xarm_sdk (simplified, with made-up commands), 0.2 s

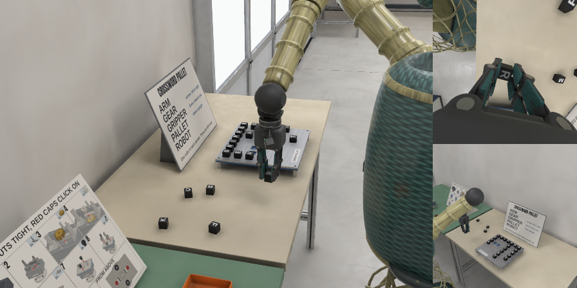R 483 -9 123, 0 2 -100, 99 13 0, 24. Base. Camera -72 1139 833, 49 -76 -43, -85 -52 -4
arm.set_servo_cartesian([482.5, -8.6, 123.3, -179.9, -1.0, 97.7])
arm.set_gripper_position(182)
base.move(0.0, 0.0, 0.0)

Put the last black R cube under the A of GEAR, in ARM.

arm.set_servo_cartesian([522.9, -59.4, 122.1, -180.3, -0.7, 98.7])
arm.set_gripper_position(0)
base.move(0.0, 0.1, 0.0)
